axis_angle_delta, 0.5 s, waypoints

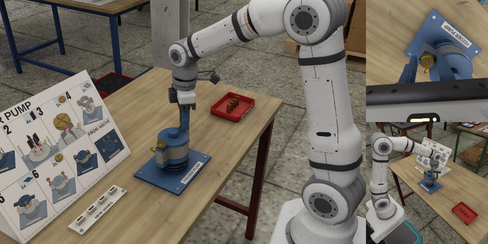R 502 -126 135, 0 0 -100, -57 82 0, 36. Camera 113 694 725, 36 -76 -55, -90 -44 0

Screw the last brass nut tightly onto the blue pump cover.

position: -0.8 0.3 5.1; rotation: 0.08 0.16 -0.98 0.1; gripper: 7.5
